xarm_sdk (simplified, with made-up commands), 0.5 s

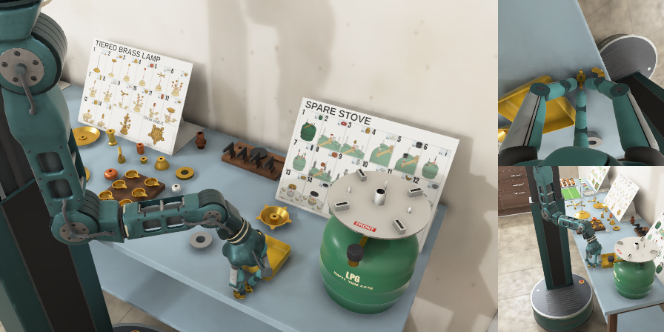R 342 207 20, 0 0 -100, -86 -51 0, 16, tips 0 -16 152, 14 8 153, -14 8 153. Base. Camera 717 -436 928, -39 69 -61, 87 49 0
arm.set_servo_cartesian([342.0, 207.1, 19.6, -180.0, -0.1, -59.2])
arm.set_gripper_position(90)
arm.move_thumb(0.0, -16.2, 152.2)
arm.move_index(13.8, 8.0, 152.6)
arm.move_middle(-14.1, 8.2, 152.8)
base.move(0.0, 0.0, 0.0)

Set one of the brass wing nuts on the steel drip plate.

arm.set_servo_cartesian([342.1, 207.2, 19.4, -180.0, -0.1, -59.1])
arm.set_gripper_position(27)
arm.move_thumb(0.0, -11.2, 152.2)
arm.move_index(8.8, 5.0, 152.6)
arm.move_middle(-9.1, 5.2, 152.8)
